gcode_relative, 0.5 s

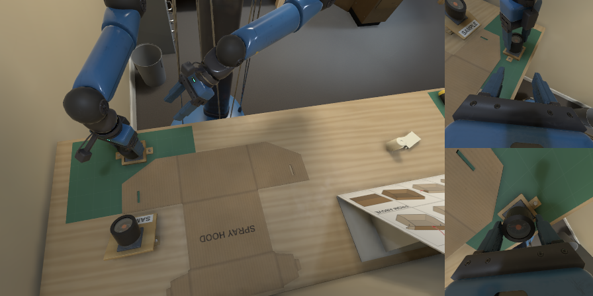R 462 -174 58, 0 0 -100, -12 -99 0, 68. L 339 -51 129, 50 -62 -60, -78 -63 0, 59. Base. Camera 645 125 649, -37 -2 -93, -18 98 5

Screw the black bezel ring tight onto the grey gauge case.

T1 G91 G1 X0.3 Y0.1 Z-0.2 A0.0 B0.1 C0.4 S60.6
